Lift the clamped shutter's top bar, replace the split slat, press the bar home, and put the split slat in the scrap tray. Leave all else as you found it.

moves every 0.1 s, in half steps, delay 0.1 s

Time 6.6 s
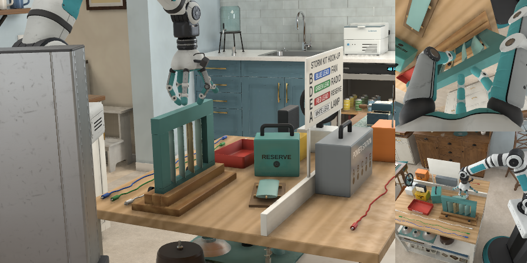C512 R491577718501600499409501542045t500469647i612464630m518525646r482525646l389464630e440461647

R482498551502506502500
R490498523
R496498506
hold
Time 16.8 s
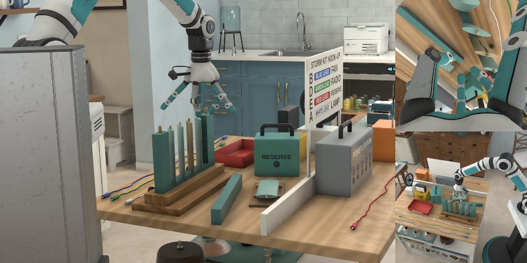C512 R501587725499600499543501590042t500471646i613463629m517524647r483524647l389464631e449471656

R485496515500536498500
R485496515500536500500
R485496515500536500500
R485496515500538500500
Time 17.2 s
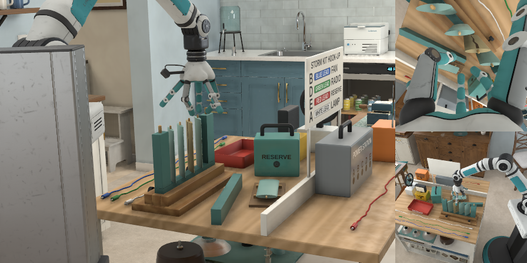C512 R497587729500600499566501575042t500471646i613463629m517524647r483524647l389464631e448471658

R485498513500538500500
R485498513500536500500
R485496515500536500500
R485496515500536500500
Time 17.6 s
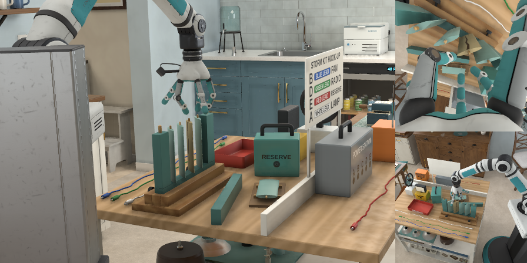C512 R494587732499600499585501553042t500471646i613463629m517524647r483524647l389464631e446472659

R485498513500532498500
R489498509500526498500
R491498507502520500500
hold
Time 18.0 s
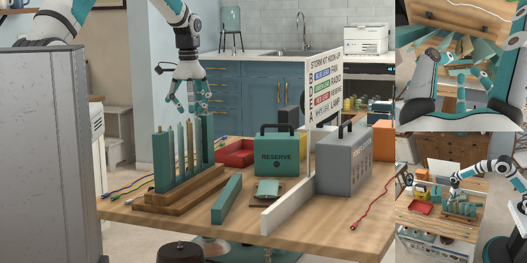C512 R491586736500600499595500531042t500471646i613463629m517524647r483524647l389464631e445473661

R498498498500502500500
hold
hold
R498514500t500501500m499499500r501499500l499499498
R496530500502500500500t500505500m497496500r503496500
